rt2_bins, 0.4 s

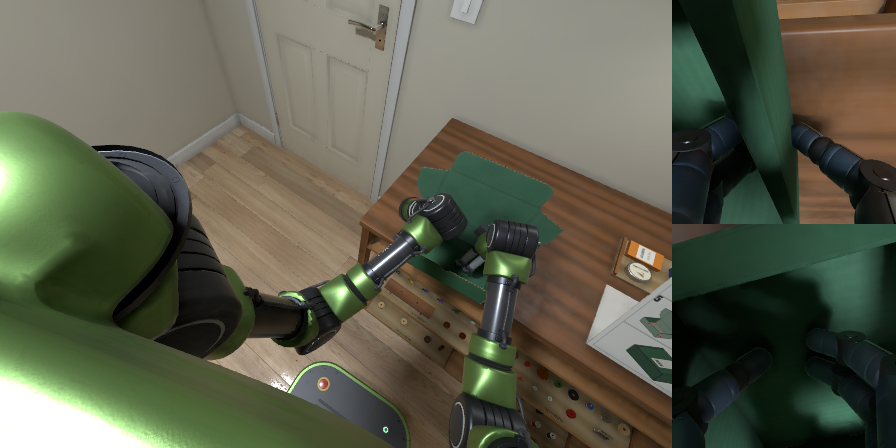R 586 -68 819, -1 18 -98, -98 18 5, 24, tips 0 -18 144, 12 24 145, -12 23 147. L 589 88 834, 33 -9 -94, 25 97 0, 4, tips 0 11 144, 12 -12 146, -12 -7 146. Base. Head 33 57. Camera 90 38 1550, 46 29 -84, 54 -84 0

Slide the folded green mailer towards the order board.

0 173 123 128 128 129 123 196 128 128 128 128 128 128 128 127 128 147 126 128 128 128 126 255 128 127 128 128 130 127 128 129 127 128 128 128 128 128
